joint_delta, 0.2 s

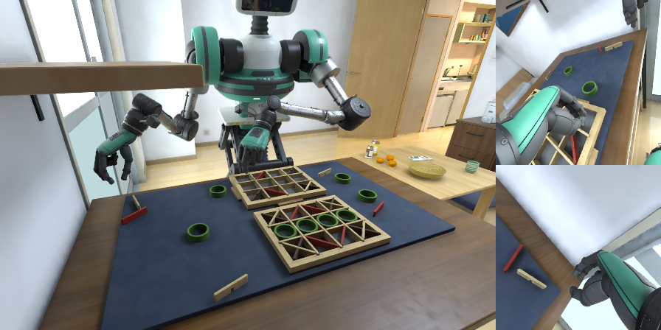R joints -13 12 35 134 -5 -90 41, 314 -503 76, 3 -8 -100, 38 -92 8, 19, tips 15 30 124, 24 64 125, 6 64 126, -10 40 66, -21 40 59. L joints 53 21 -83 122 16 -72 59, 332 -131 62, 2 -16 -99, -78 62 -12, 0, tips 15 -42 123, 24 -51 125, 6 -51 124, -10 -42 61, -21 -40 55. Torso joints 233. Base. Camera 1017 -313 384, -88 25 -40, 27 96 -1

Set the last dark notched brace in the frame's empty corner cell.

R501501499499499500500501t500500500i500500500m500500499r500500500l500500500 L500500500499501501499500t500499499i500501499m499500500r500500500l500500499 B472479542
